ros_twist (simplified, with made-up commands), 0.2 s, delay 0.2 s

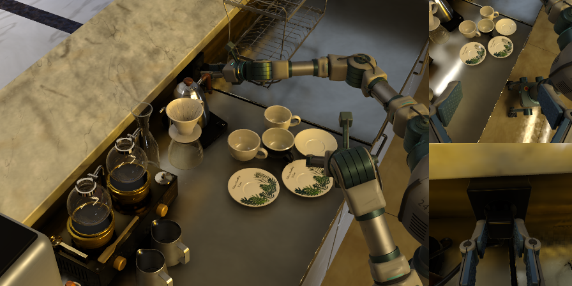R 671 -667 968, 82 -45 -36, -48 -87 -1, 35. L 391 109 1317, -5 -73 -68, -100 8 -1, 96. Base. Camera 671 1054 2286, -1 -72 -70, -100 0 2

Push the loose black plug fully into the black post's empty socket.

right_twist: {linear: {x: 0.018, y: -0.012, z: 0.000}, angular: {x: 0.00, y: 0.00, z: 0.00}}
right_gripper: {position: 0.026}
left_twist: {linear: {x: 0.000, y: 0.000, z: 0.000}, angular: {x: 0.00, y: 0.00, z: 0.00}}
left_gripper: {position: 0.096}
cmd_vel: {linear: {x: 0.000, y: 0.000}, angular: {z: 0.00}}
